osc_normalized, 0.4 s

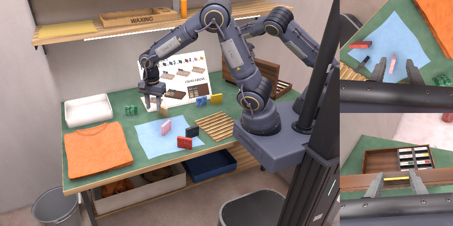R 551 -135 1080, 25 -70 -67, -94 -34 0, 50. L 301 541 1032, 0 0 -100, 71 71 1, 40. Base. Camera -613 795 1614, 79 -28 -55, -36 -93 -4

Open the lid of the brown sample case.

[-0.043, 0.121, -0.036, 0.043, 0.010, -0.003, 0.26, 0.000, 0.000, 0.000, 0.000, 0.000, 0.000, 0.27, 0.000, 0.000, 0.000]
